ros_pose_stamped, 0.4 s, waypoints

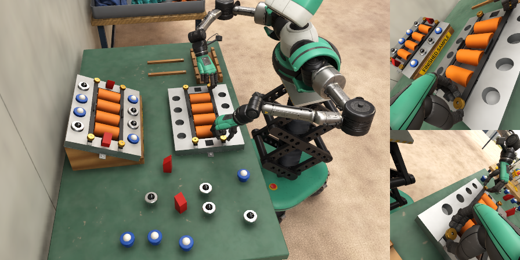R 436 -9 57, 1 -1 -100, -33 95 -1, 24, tips 15 28 124, 25 68 126, 6 67 125, -9 41 57, -22 42 51. L 429 335 56, 0 1 -100, -86 50 0, 23, tips 15 -29 124, 25 -68 125, 6 -67 125, -9 -42 56, -22 -42 51. Base. Camera 657 1311 1061, -8 -71 -70, -99 12 0
right_pose: {position: {x: 0.4356, y: -0.0093, z: 0.0567}, orientation: {x: -0.165, y: 0.986, z: -0.003, w: 0.002}}
right_gripper: {position: 0.0238}
right_thumb: {thumb_x: 0.0148, thumb_y: 0.0283, thumb_z: 0.1237}
right_index: {index_x: 0.0249, index_y: 0.0675, index_z: 0.1256}
right_middle: {middle_x: 0.0057, middle_y: 0.0667, middle_z: 0.1248}
right_ring: {ring_x: -0.0093, ring_y: 0.0414, ring_z: 0.0569}
right_little: {little_x: -0.0220, little_y: 0.0420, little_z: 0.0515}
left_pose: {position: {x: 0.4286, y: 0.3354, z: 0.0563}, orientation: {x: -0.498, y: 0.867, z: 0.005, w: 0.006}}
left_gripper: {position: 0.0232}
left_thumb: {thumb_x: 0.0145, thumb_y: -0.0294, thumb_z: 0.1240}
left_index: {index_x: 0.0245, index_y: -0.0678, index_z: 0.1252}
left_middle: {middle_x: 0.0064, middle_y: -0.0675, middle_z: 0.1249}
left_ring: {ring_x: -0.0093, ring_y: -0.0416, ring_z: 0.0561}
left_little: {little_x: -0.0220, little_y: -0.0420, little_z: 0.0510}
base: {forward: 0.0000, left: 0.0000, turn_left: 0.000}

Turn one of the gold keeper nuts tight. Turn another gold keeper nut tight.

right_pose: {position: {x: 0.4355, y: -0.0082, z: 0.0560}, orientation: {x: -0.518, y: 0.855, z: -0.001, w: 0.003}}
right_gripper: {position: 0.0187}
right_thumb: {thumb_x: 0.0148, thumb_y: 0.0313, thumb_z: 0.1247}
right_index: {index_x: 0.0238, index_y: 0.0612, index_z: 0.1256}
right_middle: {middle_x: 0.0067, middle_y: 0.0677, middle_z: 0.1259}
right_ring: {ring_x: -0.0103, ring_y: 0.0404, ring_z: 0.0659}
right_little: {little_x: -0.0210, little_y: 0.0390, little_z: 0.0595}
left_pose: {position: {x: 0.4285, y: 0.3327, z: 0.0559}, orientation: {x: -0.784, y: 0.621, z: 0.001, w: 0.005}}
left_gripper: {position: 0.0210}
left_thumb: {thumb_x: 0.0146, thumb_y: -0.0324, thumb_z: 0.1240}
left_index: {index_x: 0.0244, index_y: -0.0670, index_z: 0.1251}
left_middle: {middle_x: 0.0064, middle_y: -0.0685, middle_z: 0.1250}
left_ring: {ring_x: -0.0103, ring_y: -0.0406, ring_z: 0.0661}
left_little: {little_x: -0.0210, little_y: -0.0390, little_z: 0.0600}
base: {forward: -0.0001, left: -0.0001, turn_left: 0.000}
